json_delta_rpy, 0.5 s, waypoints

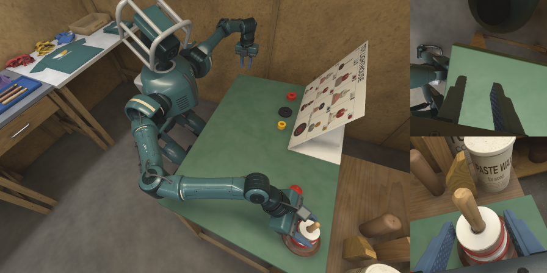R 721 -357 898, 77 -1 -64, -1 -100 0, 63. L 279 351 882, -1 1 -100, 100 0 -1, 32. Base. Camera 582 -551 1506, -37 49 -79, 88 46 -13

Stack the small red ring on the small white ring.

{"right": {"position": {"x": -36.9, "y": 5.1, "z": 6.5}}, "base": {"forward": -0.2, "left": 0.0, "turn_left": 0.0}}
